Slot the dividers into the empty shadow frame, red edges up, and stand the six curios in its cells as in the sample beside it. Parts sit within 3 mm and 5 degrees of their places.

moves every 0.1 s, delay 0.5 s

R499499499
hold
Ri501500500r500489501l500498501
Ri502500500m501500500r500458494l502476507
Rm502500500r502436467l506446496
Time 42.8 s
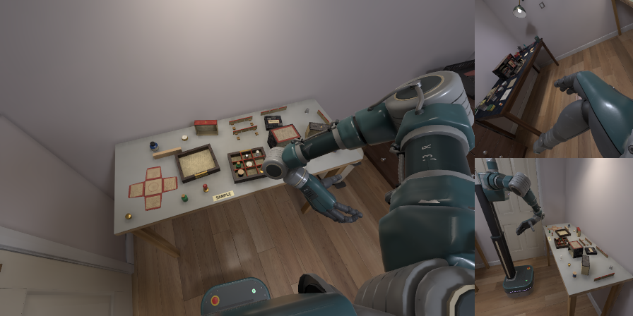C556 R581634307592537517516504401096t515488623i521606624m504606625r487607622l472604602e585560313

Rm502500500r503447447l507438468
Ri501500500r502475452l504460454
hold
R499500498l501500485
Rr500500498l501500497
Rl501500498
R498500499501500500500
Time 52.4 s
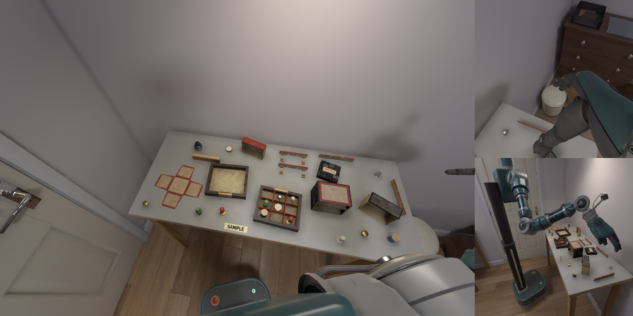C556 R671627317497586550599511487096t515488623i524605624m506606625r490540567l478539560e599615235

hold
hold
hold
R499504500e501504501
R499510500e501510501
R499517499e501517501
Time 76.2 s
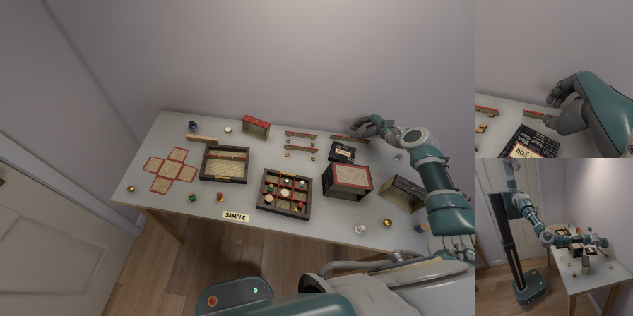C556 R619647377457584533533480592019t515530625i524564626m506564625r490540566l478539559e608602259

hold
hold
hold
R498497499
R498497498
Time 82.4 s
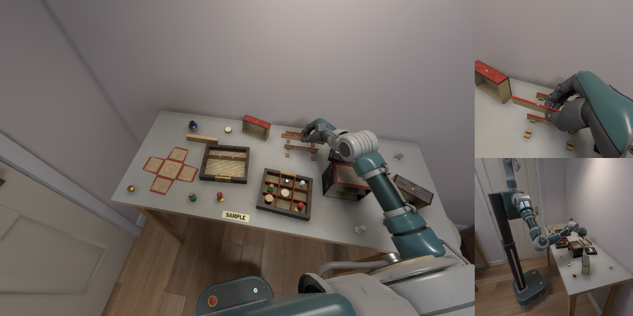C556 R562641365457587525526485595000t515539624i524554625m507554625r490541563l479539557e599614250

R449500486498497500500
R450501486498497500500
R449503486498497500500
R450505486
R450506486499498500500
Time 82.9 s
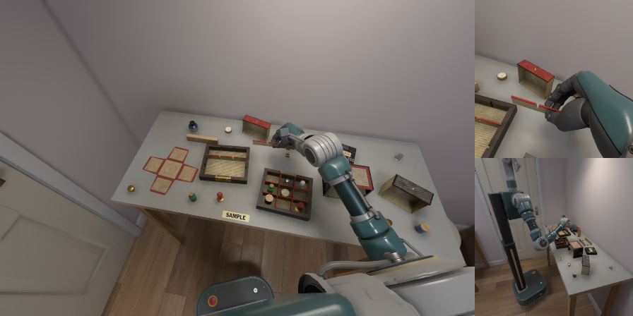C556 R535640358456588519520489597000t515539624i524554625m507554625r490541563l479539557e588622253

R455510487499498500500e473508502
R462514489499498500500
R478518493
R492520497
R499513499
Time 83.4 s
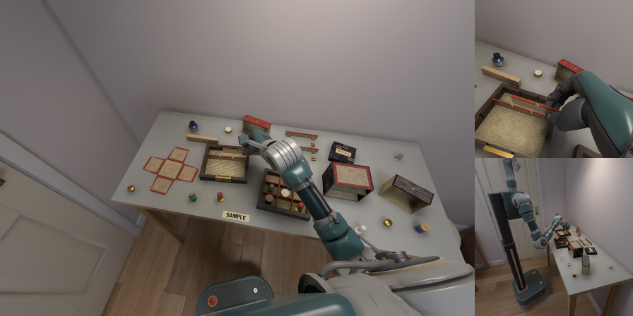C556 R509641351455588514515492599000t515539624i524554625m507554625r490541563l479539557e572630256

hold
hold
R499500498
hold
R500501499
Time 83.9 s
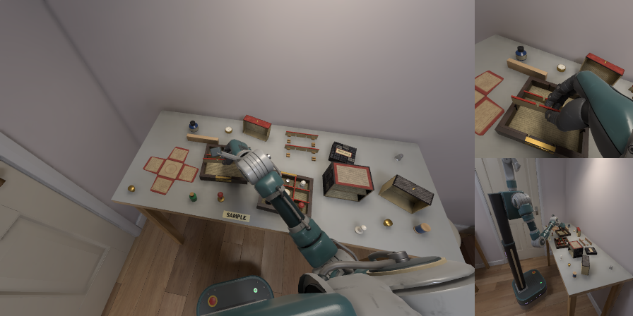C556 R493649347455589511513494599000t515539624i524554625m507554625r490541563l479539557e563633254

R500503499
R500504499
hold
R500501499
R499502499500501500500
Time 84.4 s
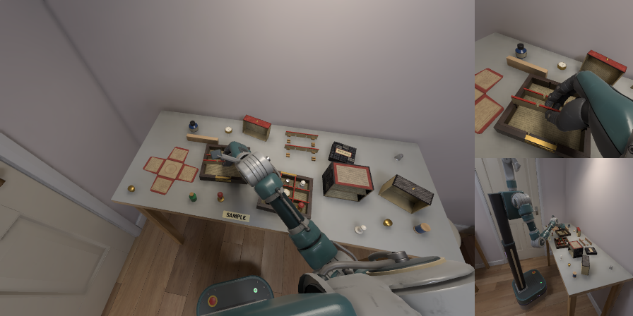C556 R493651346455588511513494599000t515539624i524554625m507554625r490541563l479539557e562633254

R499503500
R498502500501501500500
R498502500501501500500
R497502499
R498502499
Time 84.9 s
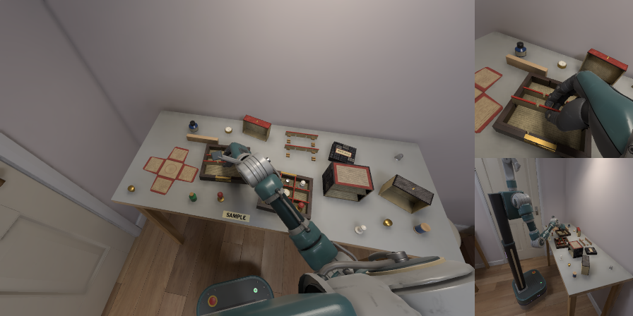C556 R494652346455589511513494599000t515539624i524554625m507554625r490541563l479539557e563633253

R498503499500499500500
R498504499500498500500
R499503500
R500504500500499501500
R500505499
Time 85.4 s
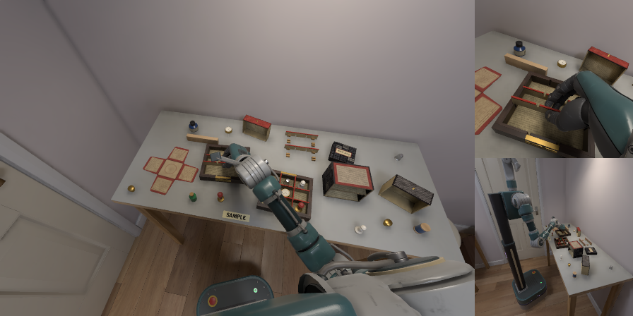C556 R493654347455588512514493599000t515539624i524554625m507554625r490541563l479539557e561634253

R501507498500500502500
R501508498501501503500
R501508499501501503500
R500506499
R500504499500500501500
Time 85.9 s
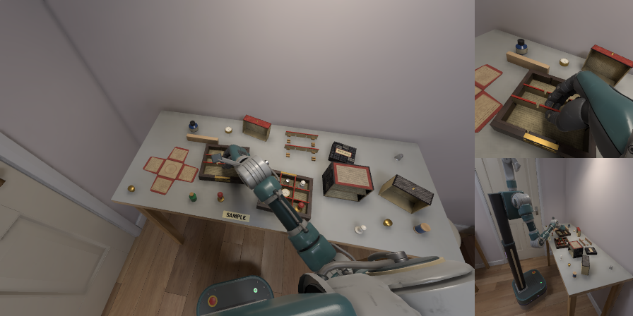C556 R493656347454588511512494599000t515539624i524554625m507554625r490541563l479539557e562633253

hold
hold
hold
Rt499502500i500499500m500499500
Rt499500500i500499500m500499500
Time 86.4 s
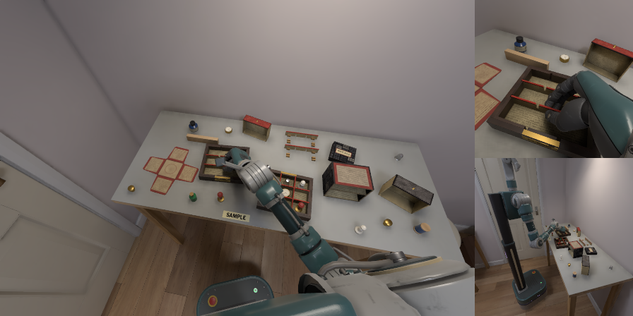C556 R493660347451586512513493599000t515539624i524554625m507554625r490541563l479539557e563634250

Rt500499500i500501500m500501500
R499500499t500498500i500502500m500502500
Rt500498500i500503500m500503500
Rt500497500i500504500m500503500
Rt500493500i500507500m500508500r500500501l500500501
Rr500500502l500500502
Ri500505500
Rl500500502
Rr500499501
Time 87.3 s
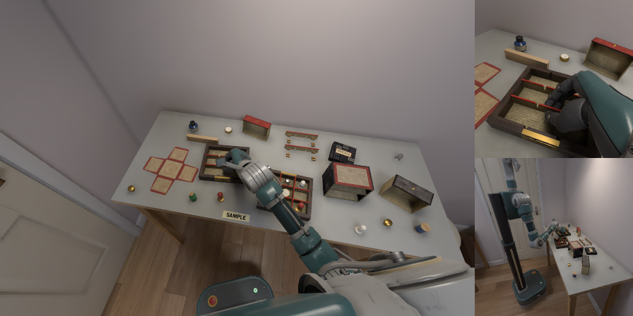C556 R493660347450586512513494599004t515537624i524556625m507556625r490541563l479539557e563634250

hold
R499494499r500499501
R500484499
R504474500
R512469502
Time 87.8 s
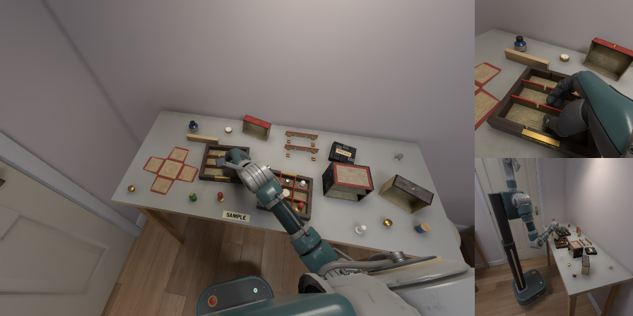C556 R493660347450586512513494599018t515530624i524564625m507564625r490541565l479539559e563634250

R524470506499501499500e521491514
R537476510499501498500e529488513
R546483512499501497500e532486510
R548488512498501497500e532486507
R548491512498502497500e532484506
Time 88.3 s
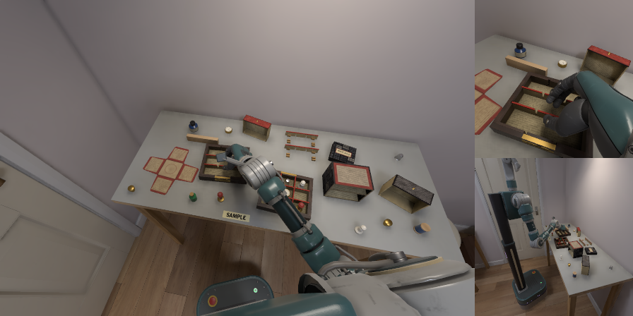C556 R495652347450586512513494599019t515530624i524564625m507564625r490540566l478539559e564633251

R548494513498502497500
R549496513498502497500
R549498513498503497500
R549500513498503497500
R549501513498502497500
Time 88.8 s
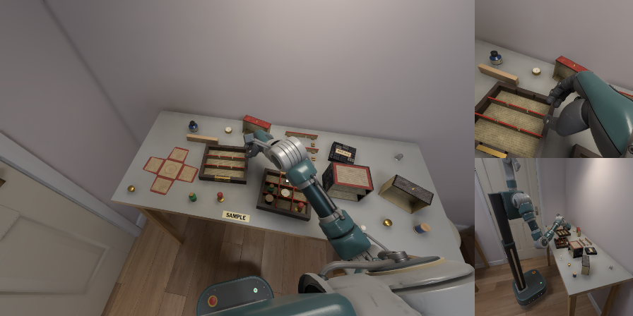C556 R516642353454588511515495599019t515530624i524564625m507564625r490540566l478539559e577628257

R549503513499502497500
R549506513499502497500
R546508512499502497500
R543509511499502497500
R533511509499501498500
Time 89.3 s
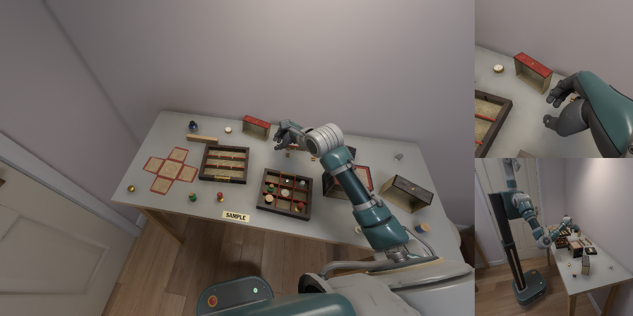C556 R543642360459590510520498598019t515530624i524564625m507564625r490540566l478539559e592619258

R519514506
R508512502500501499500
hold
R499500499
hold
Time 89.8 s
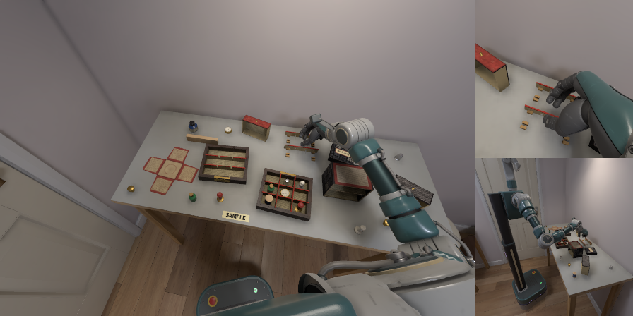C556 R568646367463593509523500597019t515530624i524564625m507564625r490540566l478539559e600611259

hold
hold
R497506500t500501500i500498500m499499500
R495513501t500504500i500499500r500500499l500500499
R493517501500501500500t500501500i500499500r499500500l501500500
R493517501m500499500
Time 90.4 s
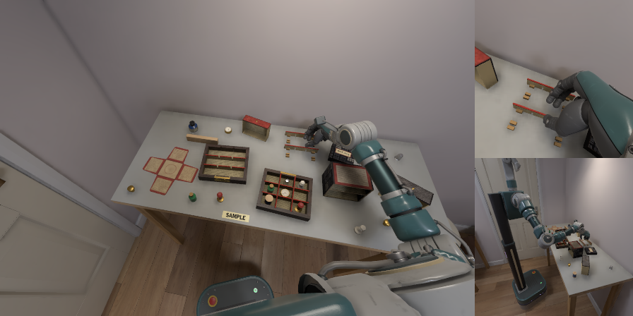C556 R571650369464593509523500597019t515530624i524564625m507564625r490540566l478539559e601611259

R494516501r500500501l500500501
R495513500
R496509500
R497506500
hold
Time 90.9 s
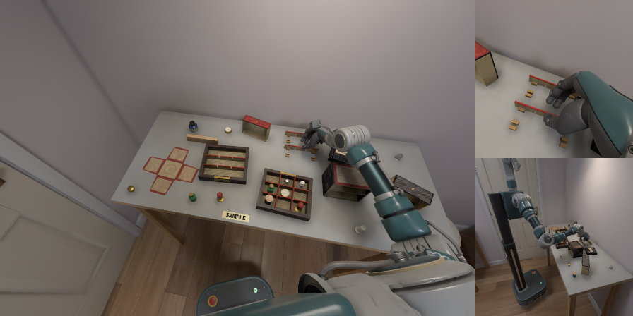C556 R569656369464593509524500597016t515532624i524563625m506563625r490540565l479539559e598613260

hold
hold
Rt500505500i500495500m500495500
hold
Rt500505500i500495500m500495500
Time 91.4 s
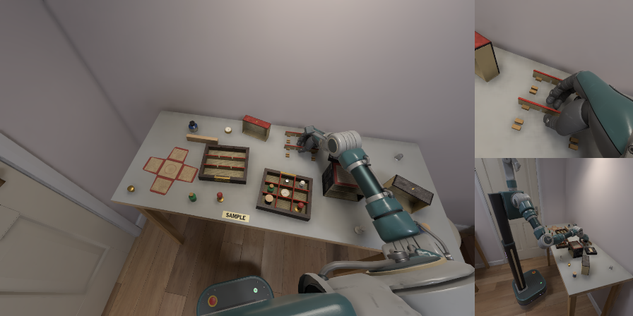C556 R568662370464593509524500597016t515531624i524563625m506562625r490540566l478539560e595615260

Rt500505500i500495500m500495500
Rt500505500i500495500m500495500
Rt500505500i500495500m500495500
Rt500501500m500499500
Rt500503498i499499499m500499499r500500498l501500499
R499494498l501500498
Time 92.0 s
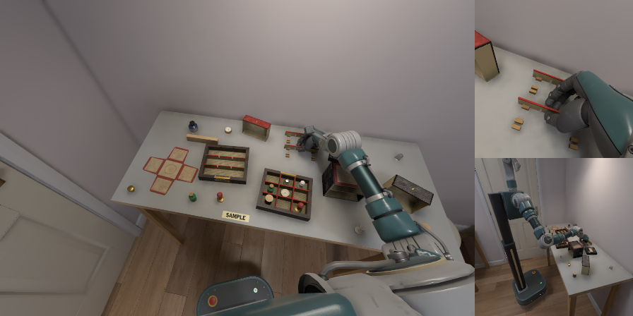C556 R568661370464593509524500597006t515536624i524558625m506557625r490540566l478539560e595615260

R499483498t500506498i500498499m500497499r500500497l500500497
R492474497501497499500
R479471495501491499500
R468474493500486500500m500497499r500501499
R464479492500483500500
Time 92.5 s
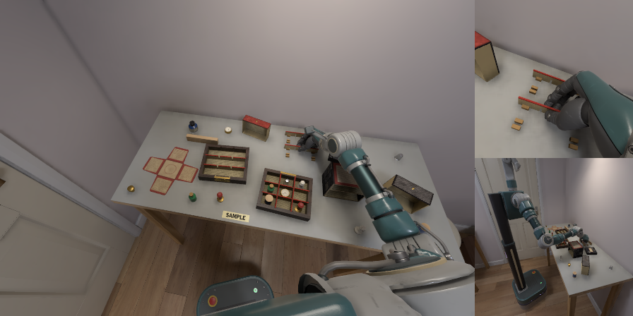C556 R568661370464593509524500597001t515538625i524554625m506554626r490540565l479539559e595615260

R464485492500481499500
R465489492500481499500
R466491492500481500500
R468492492500481500500
R470493493501481500500
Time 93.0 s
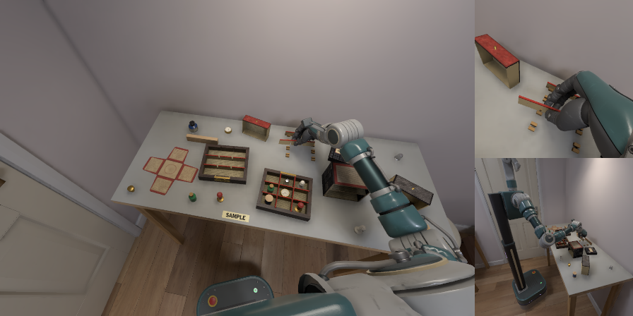C556 R558649368464593504510500600000t515539624i524553625m507554626r490540563l478539557e598612262

R470494494501481500500
R471495494500480500500
R471495493500480499500t501505499m499497498l501500499
R471496493500481499500
R471496493500481500500
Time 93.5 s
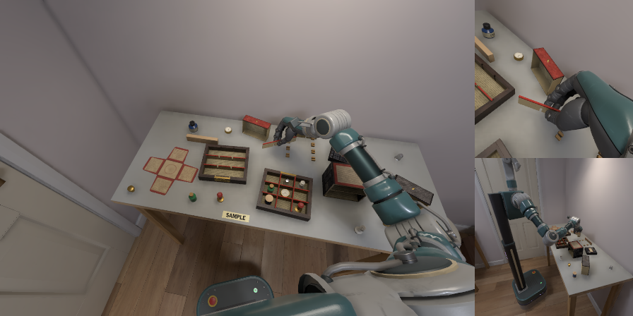C556 R541644364466594492475499597000t515539624i524553625m507553626r490541562l478539557e597610269

R471497494500481500500
R471498494501481499500
R470498493501481499500
R470499493501481500500
R469499493500481500500
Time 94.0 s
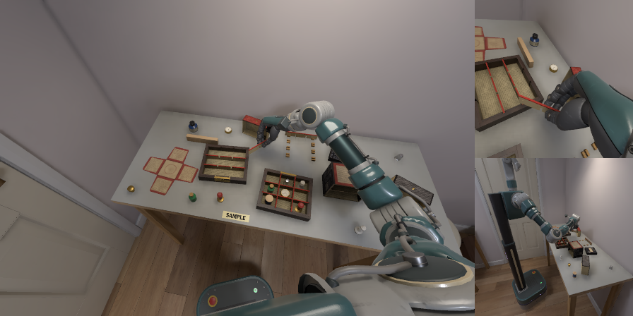C556 R525642361472594481442499582000t515539625i524554625m506553625r490541562l479539556e592609278

R468501492500481499500
R465502492501481499500
R464503492501482499500
R463506491500482499500
R462511491500483499500
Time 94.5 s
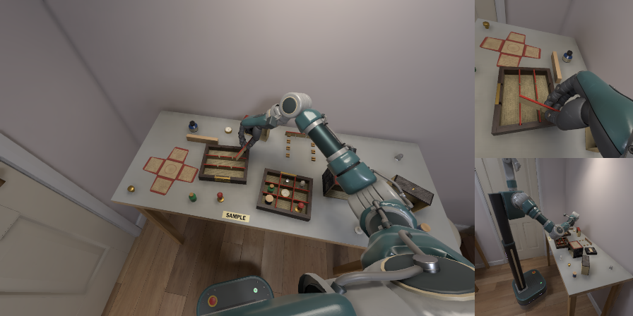C556 R510641357480594474417499556000t515539625i524554625m506553625r490541562l479539556e583609288

R470517493500487500500
R485521496
R496518498
R500509498501500500500
hold
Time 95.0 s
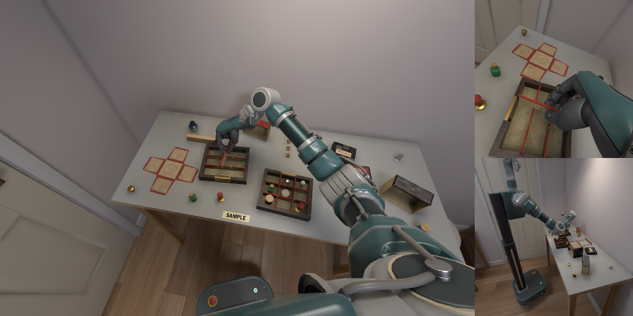C556 R492643353492595469403500525000t515539625i524554625m506553625r490541562l479539556e568608297

R499499499
hold
hold
hold
R499499500
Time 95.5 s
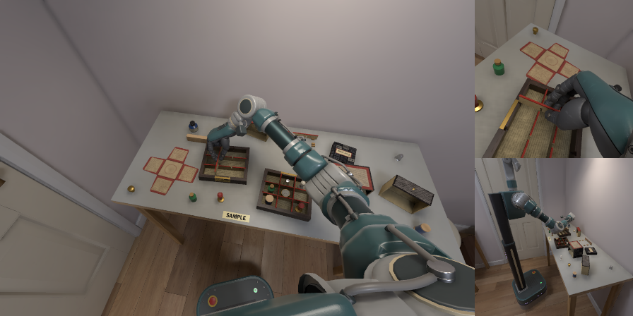C556 R486651352495595469401500516000t515539625i524554625m506553625r490541562l479539556e560610299

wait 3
R500500499500499502500
R500501498500497504500
R499502498500496505500
R499502499500497504500
R499502499500498502500
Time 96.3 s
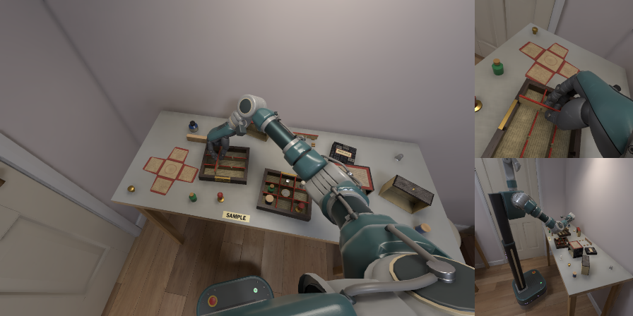C556 R486651352495595469401500516000t515539625i524554625m506553625r490541562l479539556e560609299

R499502498
R499501498500500500500
R499502499500501500500
R499502499
R499503498500501500500
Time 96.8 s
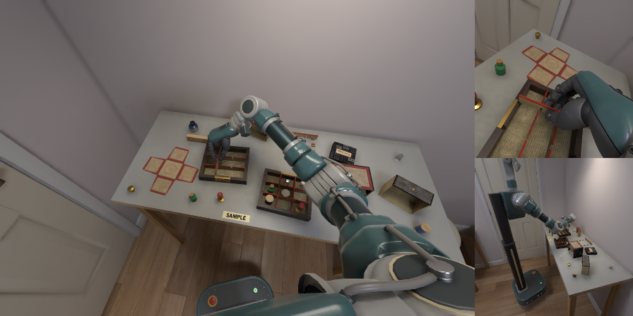C556 R486652352490594469401494512000t515539625i524554625m506553625r490541562l479539556e559610299

R499503497
R499502496
R499502497500499500500
R499503498
R499504498500498500500
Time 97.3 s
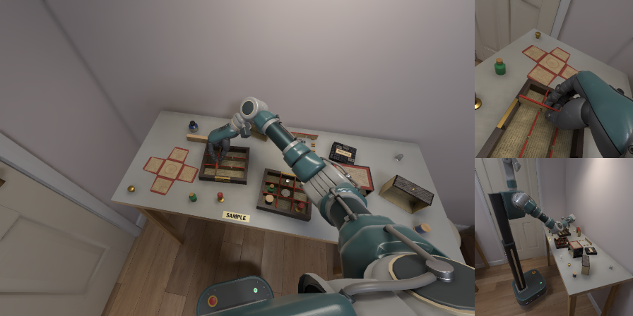C556 R486653352490594468401493512000t515539625i524554625m506553625r490541562l479539556e559610299

R499504498
R499504499499499500500
R499506500498500500500i499497499m500498499
R499507501497501500500
R500509500496501500500
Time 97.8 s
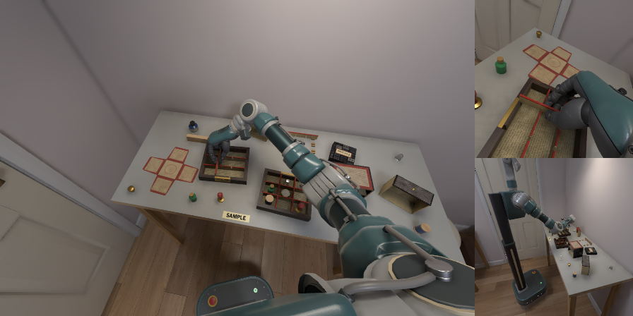C556 R486655351490594468401493512000t515539625i524554625m506553625r490541562l479539556e559611298

R500511500
R500512499499500499500
R499508499
hold
hold
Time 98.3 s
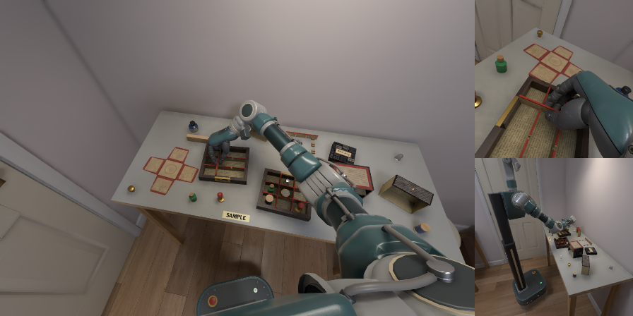C556 R485657352489593465401492511000t515538625i524553625m506553625r490541562l479539556e557611299

Rt500505499i499498500m500499500
R500500499t500501500i500499500
Rt500499500i500501500m500501500
Rt500498500
Rt500498500i500502500m500502500
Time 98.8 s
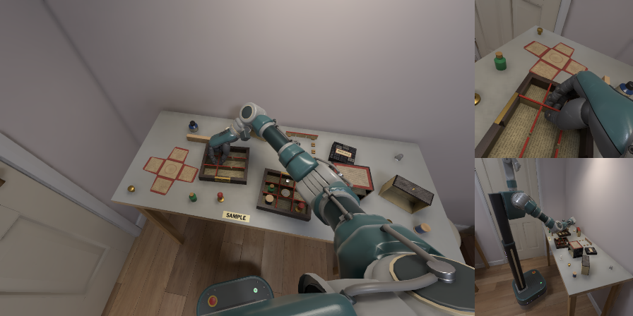C556 R486660352489592463401493512000t516539625i524553625m506553625r490541562l479539556e555611300

R500499499500500500500t500497500i500503500m500503500
Rt500495500i500506500m500507500r500500501l500500501
R499499499t500493500i500508500m500511500r500500502l500500502
Rt500495499m500507500
Rr500500502l500500502
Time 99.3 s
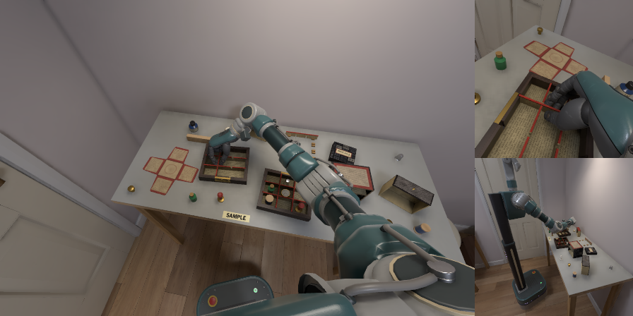C556 R486660352489592463401493512002t516537625i524554626m506554625r490541562l479539556e555611299

hold
Rt499500500r500500502l500500501
R499498499l500500501
R499488498
R501477499
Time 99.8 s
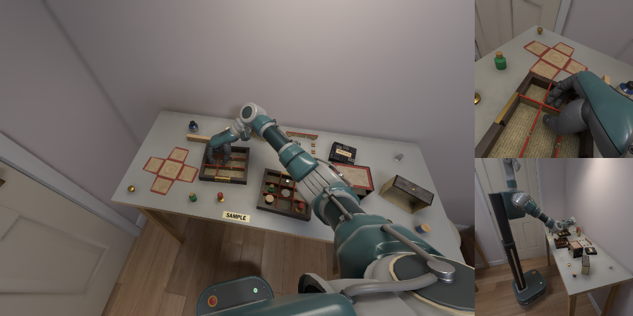C556 R486660352489592463401493512018t516530625i524563626m506564625r490541564l479539558e555611299

R511469503500504500500
R523468507499509500500
R534474511499514500500
R539482513499518499500
R540488513499519499500
R537490512499519500500
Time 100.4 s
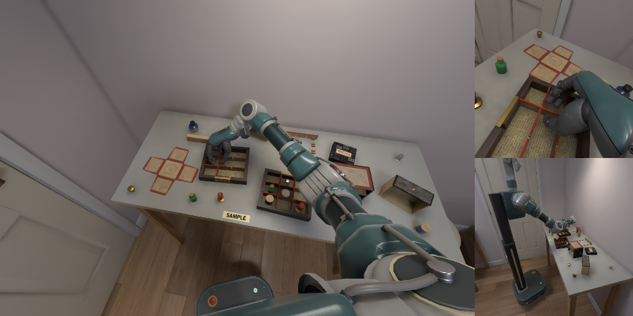C556 R486656352489592463401493512019t515530624i524563626m506564625r490541566l479539559e556610300

R535492512499519500500
R534492511500520499500
R532493511500520499500
R531493510499519499500
R530493510499519500500
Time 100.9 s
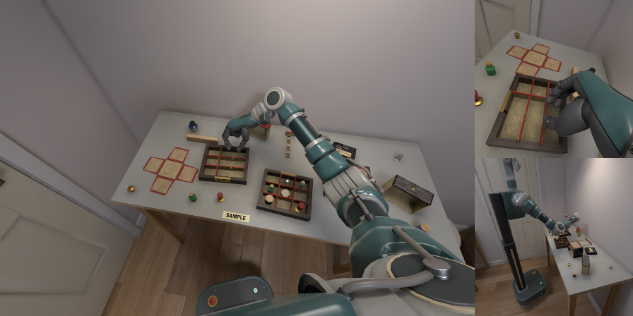C556 R503644358481592465407494537019t515530624i524563626m506564625r490541566l479539559e571609296

R530493510500519500500
R530495509500519499500e519494488
R530496509499519499500
R530499510499519499500
R530502510500519499500
